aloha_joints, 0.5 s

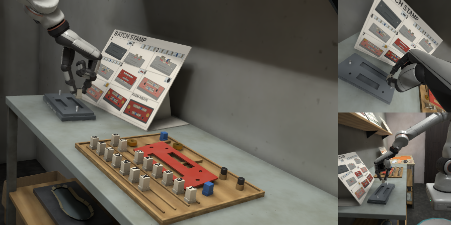R joints -16 -15 132 -36 35 31, 513 97 91, 0 -2 -100, 100 -8 1, 0, tips 29 48 176, 30 82 178, 7 58 91, -14 54 83, -30 53 78. Torso joints 365. Base. Camera 16 -1037 388, 58 76 -27, 81 -57 12
[-0.279, -0.257, 2.310, -0.627, 0.603, 0.545, 0.00, 0.029, 0.048, 0.176, 0.030, 0.082, 0.178, 0.007, 0.058, 0.091, -0.014, 0.054, 0.083, -0.030, 0.053, 0.078, 0.365, 0.000, 0.000, 0.000]

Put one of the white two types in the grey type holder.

[-0.274, -0.226, 2.351, -0.645, 0.520, 0.630, 0.00, 0.029, 0.054, 0.175, 0.029, 0.077, 0.177, 0.007, 0.058, 0.091, -0.014, 0.054, 0.083, -0.029, 0.053, 0.078, 0.365, 0.000, 0.000, 0.000]
